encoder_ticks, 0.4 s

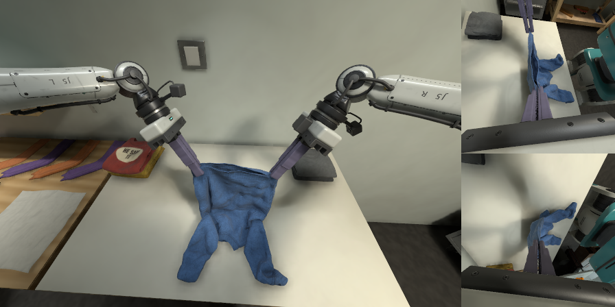R joints 97 43 -100 92 -53 74 -44, 439 -104 203, -25 49 -83, -96 0 28, 3. L joints 103 43 -109 92 -47 70 -48, 437 106 203, -25 -49 -83, -96 0 29, 3. Torso joints 397. Base. Head 3 46. Camera 151 4 567, 70 4 -72, 5 -100 0
3150,2543,910,3097,1446,2886,1548,3,3220,2532,807,3097,1512,2847,1507,3,397,0,0,2048,2081,2568

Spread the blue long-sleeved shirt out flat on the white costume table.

3098,2490,904,2999,1383,2836,1474,6,3160,2480,806,3002,1451,2792,1439,0,397,0,0,2048,2080,2568
